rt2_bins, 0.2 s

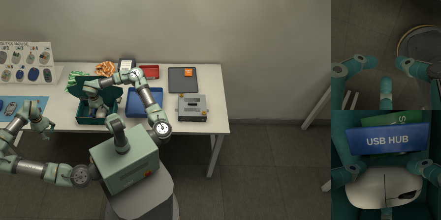R 524 -30 40, 0 -1 -100, 30 -95 1, 68, tips 0 -38 146, 35 20 146, -41 25 146. L 428 292 173, 0 0 -100, 25 -97 0, 29, tips 0 23 146, 20 -11 147, -20 -11 147. Base. Camera -576 140 1413, 51 -31 -80, -53 -85 -1

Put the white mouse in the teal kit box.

0 128 128 120 128 128 128 159 128 128 128 130 128 128 125 130 129 128 128 128 128 128 128 202 128 128 128 128 128 128 128 128 128 128 128 128
